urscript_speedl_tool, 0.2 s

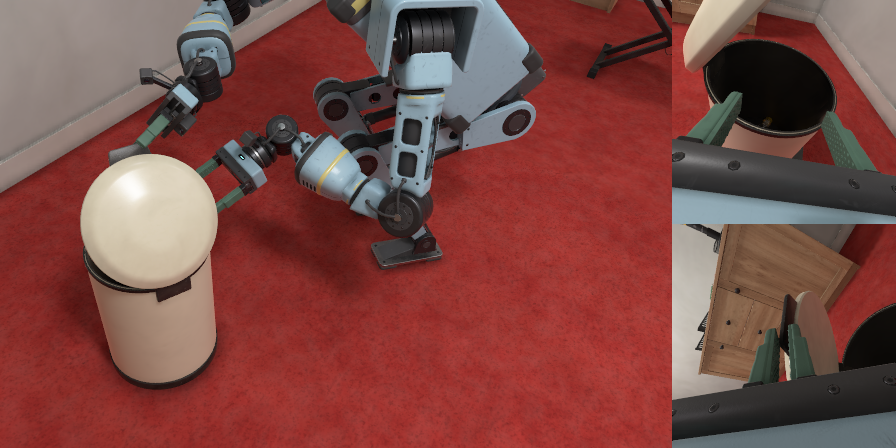R -295 679 911, -40 14 -91, -51 79 35, 11. L -199 835 960, -73 38 -56, -63 -8 77, 86. Camera 1246, 6 68 73, 100 -9 0

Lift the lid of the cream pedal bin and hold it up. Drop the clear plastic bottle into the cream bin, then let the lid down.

speedl(in_tool([0.019, 0.219, -0.063, 0.04, 0.19, 0.57]), a=5) # right
rq_move(233) # right
speedl(in_tool([-0.043, -0.062, -0.188, -0.05, 0.01, -0.02]), a=5) # left
rq_move(55) # left
